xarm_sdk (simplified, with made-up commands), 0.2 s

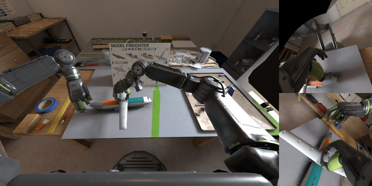R 435 99 93, 0 0 -100, -13 99 0, 24, tips 15 27 124, 24 67 125, 6 66 125, -10 40 66, -22 39 59. L 363 286 135, -1 1 -100, 90 43 0, 55, tips 15 -11 124, 23 -82 125, 6 -82 125, -10 -41 66, -22 -39 59. Base. Head 0 49. Camera 99 2 535, 65 0 -76, 0 -100 0
right.set_servo_cartesian([434.6, 98.9, 93.5, -179.9, -0.1, -172.7])
right.set_gripper_position(210)
right.move_thumb(15.0, 27.4, 124.2)
right.move_index(24.1, 66.6, 125.0)
right.move_middle(6.3, 65.8, 125.0)
right.move_ring(-9.9, 40.2, 66.4)
right.move_little(-21.7, 39.4, 59.3)
left.set_servo_cartesian([363.4, 285.9, 135.0, -179.8, -0.5, 115.5])
left.set_gripper_position(491)
left.move_thumb(14.8, -11.4, 124.2)
left.move_index(23.5, -81.6, 125.3)
left.move_middle(5.8, -82.2, 125.0)
left.move_ring(-10.1, -40.7, 66.3)
left.move_little(-21.5, -39.2, 59.5)
base.move(0.0, 0.0, 0.0)
head.move(-0.1, 49.3)

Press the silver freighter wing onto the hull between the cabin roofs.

right.set_servo_cartesian([434.2, 98.6, 84.6, -179.8, -0.2, -172.7])
right.set_gripper_position(215)
right.move_thumb(15.1, 27.2, 124.5)
right.move_index(24.2, 66.3, 125.2)
right.move_middle(6.3, 66.3, 125.9)
right.move_ring(-9.9, 39.6, 65.8)
right.move_little(-21.2, 39.2, 59.4)
left.set_servo_cartesian([363.2, 285.9, 135.2, -179.8, -0.5, 115.5])
left.set_gripper_position(494)
left.move_thumb(14.8, -10.7, 124.2)
left.move_index(23.5, -81.4, 125.3)
left.move_middle(5.8, -83.0, 124.9)
left.move_ring(-10.1, -40.7, 66.5)
left.move_little(-20.9, -39.3, 58.7)
base.move(0.0, -0.1, 0.0)
